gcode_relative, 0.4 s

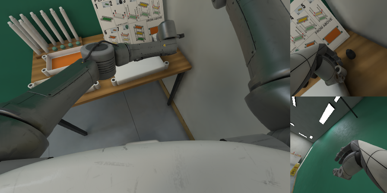R 748 72 647, -8 90 -43, 14 44 89, 23, tips 15 31 134, 26 71 135, 7 70 135, -11 44 71. L 746 -157 34, 0 0 -100, -99 -17 0, 29, tips 14 -24 134, 26 -67 136, 6 -71 136, -11 -47 60. Base. Head -6 61. Camera 121 -8 589, 47 -5 -88, -10 -100 0

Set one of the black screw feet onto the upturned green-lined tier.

T1 G91 G1 X-0.3 Y-0.1 Z-0.3 A0.0 B0.0 C0.0 S22.9
T2 G91 G1 X-20.9 Y22.8 Z45.8 A0.0 B-0.2 C-0.9 S42.7
T2 M100 (thumb) -0.3 0.1 0.1
T2 M100 (index) 0.0 -6.8 0.0
T2 M100 (middle) 1.0 -4.4 -0.3
T2 M100 (ring) 0.1 2.2 7.8
